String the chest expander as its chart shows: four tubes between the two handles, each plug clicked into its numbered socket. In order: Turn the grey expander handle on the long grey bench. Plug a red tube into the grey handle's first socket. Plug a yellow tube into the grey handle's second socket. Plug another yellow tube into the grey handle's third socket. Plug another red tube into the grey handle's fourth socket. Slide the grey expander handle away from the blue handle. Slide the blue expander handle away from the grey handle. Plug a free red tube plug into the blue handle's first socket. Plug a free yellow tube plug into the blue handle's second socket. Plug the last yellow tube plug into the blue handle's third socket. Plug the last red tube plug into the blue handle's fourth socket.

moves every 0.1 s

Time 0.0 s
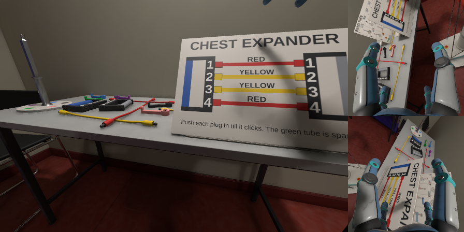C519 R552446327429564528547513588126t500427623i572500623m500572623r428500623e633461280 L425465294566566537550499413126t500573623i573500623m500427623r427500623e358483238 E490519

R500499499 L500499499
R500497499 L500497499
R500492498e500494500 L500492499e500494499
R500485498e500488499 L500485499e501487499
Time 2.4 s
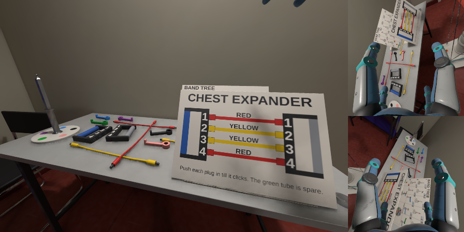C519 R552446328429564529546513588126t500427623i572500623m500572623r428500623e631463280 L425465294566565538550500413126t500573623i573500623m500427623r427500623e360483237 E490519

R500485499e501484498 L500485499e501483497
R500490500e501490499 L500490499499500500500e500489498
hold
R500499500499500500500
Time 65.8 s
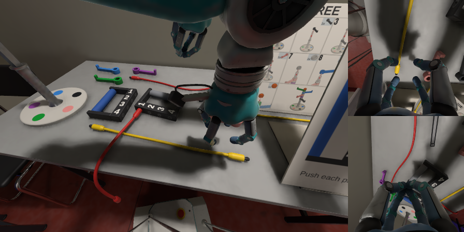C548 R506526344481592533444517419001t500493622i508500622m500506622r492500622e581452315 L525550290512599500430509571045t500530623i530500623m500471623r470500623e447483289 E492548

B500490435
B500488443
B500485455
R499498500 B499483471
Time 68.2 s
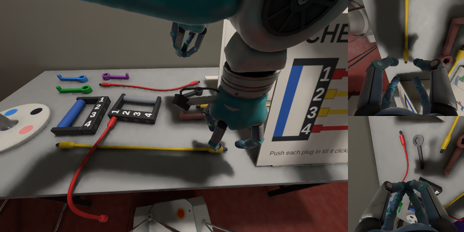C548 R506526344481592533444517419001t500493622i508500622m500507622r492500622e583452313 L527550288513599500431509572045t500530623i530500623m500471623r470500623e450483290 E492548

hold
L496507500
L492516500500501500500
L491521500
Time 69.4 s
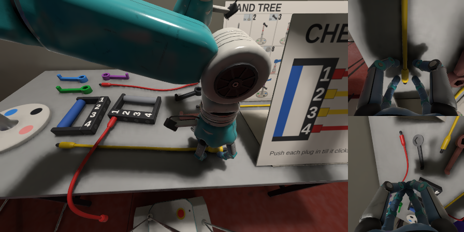C548 R506526344481592533444517419001t500493622i508500622m500507622r492500622e583452313 L523566288513599499431509572040t500527623i526500623m500473623r473500622e447491287 E492548

L500498499t500497501i496500501m500503501r503500501
Lt500496500m500504500r504500500
Lt500496500i495500500m500504500r504500500
Lt500495500i494500500m500505500r505500500
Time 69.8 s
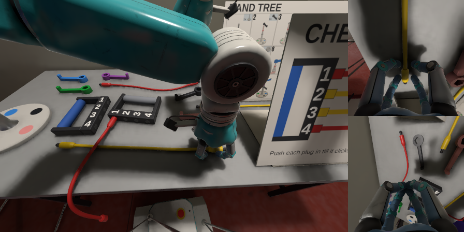C548 R506526344481592533444517419001t500493622i508500622m500507622r492500622e583452313 L523566288513599499431509572033t500523623i523500623m500477623r476500623e447491287 E492548

Lt500496500i494500499m500505500r504500500
Lt500496500i495500500m500505500r504500500
Lt500495500i495500500m500505500r505500500
Li495500500m500505500
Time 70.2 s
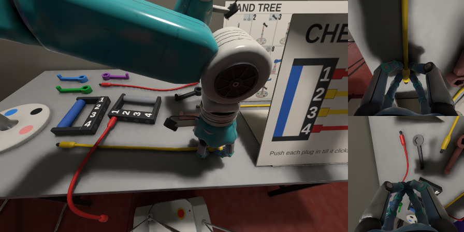C548 R506526344481592533444517419001t500493622i508500622m500507622r492500622e583452313 L523566288513599500431509572021t500517623i516500623m500482623r481500623e447491287 E492548

Lt500496500i495500500m500505500r505500500
Lt500495500i494500500m500500499r499500500
Li495500500r499500500
Lt500495500i498500499m500499499
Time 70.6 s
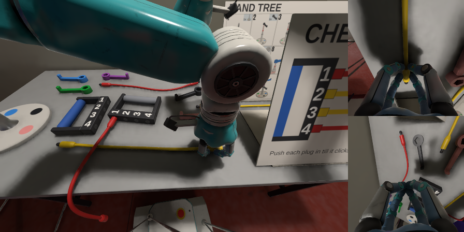C548 R506526344481592533444517419001t500493622i508500622m500507622r492500622e583452313 L523566288513599500431509572018t500514624i512500624m500482623r481500624e447491288 E492548

Lt500494499i500500499
Lt500494497i490500496m500507498r509500497
Lt500492495i487500494m500510496r512500495
Lt500493496i488500495r510500496
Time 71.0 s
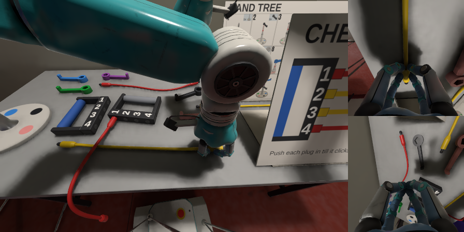C548 R506526344481592533444517419001t500493622i508500622m500507622r492500622e583452313 L523566288513599500431509572015t500512623i512500624m500483623r483500623e447491288 E492548

Lt500492496i487500494m500510496r510500496
L500500499t500492496i486500493m500511495r511500495
Lt500491495i485500492m500512494r513500494
Lt500490494i484500491m500513493r514500493
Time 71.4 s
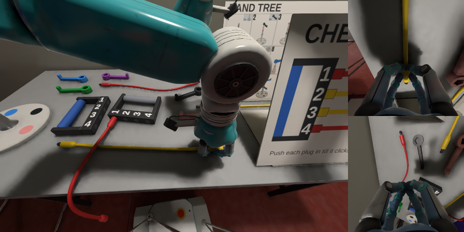C548 R506526344481592533444517419001t500493622i508500622m500507622r492500622e583452313 L523566288513599500431509572015t500512623i511500623m500483623r483500623e447491288 E492548

Lt500489494i483500491m500515493r515500493
Lt500488494i482500490m500516492r517500492
Lt500488493i481500489m500517491r518500491
Lt500487492i479500488m500518490r519500490
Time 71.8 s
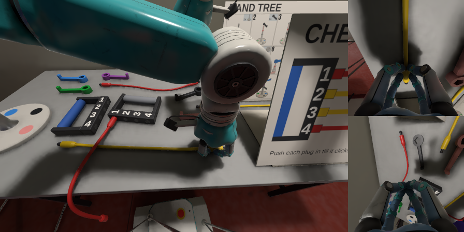C548 R506526344481592533444517419001t500493622i508500622m500507622r492500622e583452313 L523566288513599500431509572015t500511623i511500623m500483623r483500623e447491288 E492548

Lt500486492i478500487m500520489r520500489
Lt500485491i477500486m500521488r521500488
Li476500485m500522488r523500487
Lt500484490i475500484m500523487r524500486
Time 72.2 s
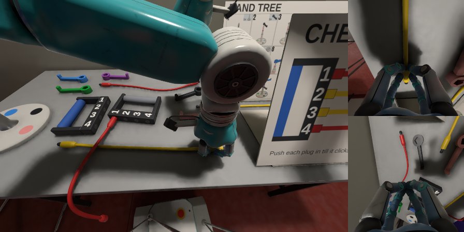C548 R506526344481592533444517419001t500493622i508500622m500507622r492500622e583452313 L523566288513599500431509572014t500511623i511500623m500483623r483500623e447491288 E492548

Lt500483489i474500483m500524485r525500485
Lt500482489i473500482m500525485r526500484
Lt500481488i472500481m500526484r527500483
Lt500481487i471500479m500527482r528500481
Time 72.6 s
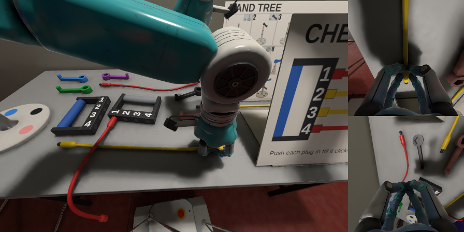C548 R506526344481592533444517419001t500493622i508500622m500507622r492500622e583452313 L523566288513599500431509572014t500511623i510500623m500483623r483500623e447491288 E492548

Lt500480486i470500478m500528481r529500480
Li470500477m500529480r530500479
Lt500478485i469500476m500530479r531500478
Lt500478484i468500475m500531478r532500477
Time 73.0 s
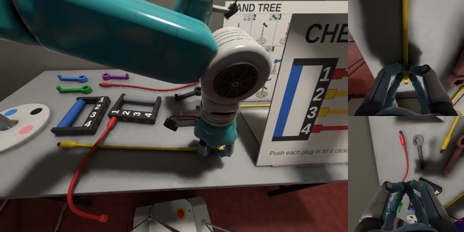C548 R506526344481592533444517419001t500493622i508500622m500507622r492500622e583452313 L523566288513599500431509572014t500511623i510500623m500483623r483500623e447491288 E492548

Lt500477484i467500474m500532477r533500476
Lt500476483i466500473m500533476r534500475
Lt500476482i466500472m500534475r535500474
Lt500475481i465500470m500535473r535500472
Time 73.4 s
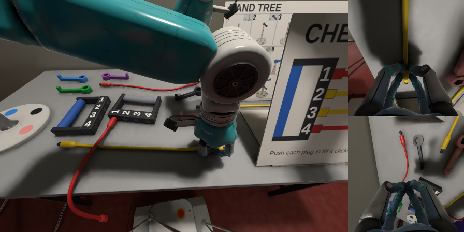C548 R506526344481592533444517419001t500493622i508500622m500507622r492500622e583452313 L523566288513599500431509572014t500511623i510500623m500483623r483500623e447491288 E492548

hold
hold
Lr535500473
hold
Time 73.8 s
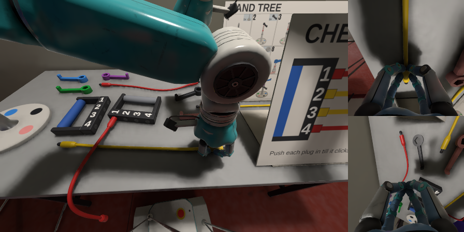C548 R506526344481592533444517419001t500493622i508500622m500507622r492500622e583452313 L523566288513599500431509572014t500511623i510500623m500483623r483500623e447491288 E492548

hold
hold
Rr505500497 L500488499
L500475499
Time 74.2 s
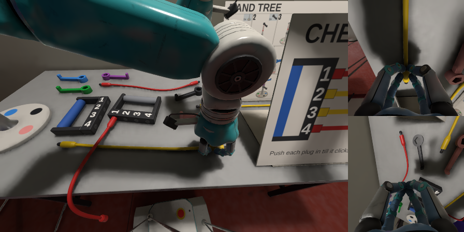C548 R506526344481592533444517419001t500493622i508500622m500507622r492500622e583452313 L523562288513599500432509572014t500511623i510500622m500484623r483500623e447490288 E492548

L500463499t500477484i468500475m500532477r533500476
L499458499t500482488i473500482m500526484r527500483
L499456499501496499500
L498457499501491498500m500526483
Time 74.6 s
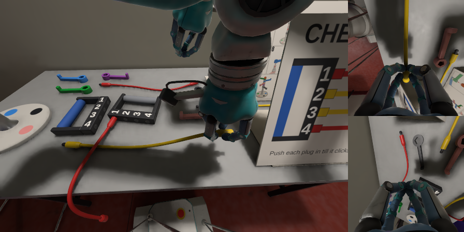C548 R506526344481592533444517419001t500493622i508500622m500507622r492500622e583452313 L522545288514599501429509569014t500511623i510500623m500483623r483500623e445482291 E492548

L497455498501489497500i473500481e490477507
L496452498501488496500e490475507
L497450498501488496500
L497450498500488496500t500480487i471500480m500528482r529500481
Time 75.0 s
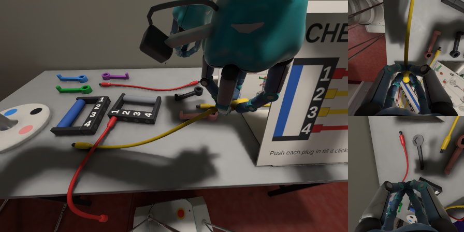C548 R506526344481592533444517419001t500493622i508500622m500507622r492500622e583452313 L521525288519598506418512556014t500511623i510500623m500483623r483500623e440472294 E492548

L497450498500488496500t500482488i473500481m500526483r527500483
L496450498501488496500
L496450498501488497500
L497450498501488497500
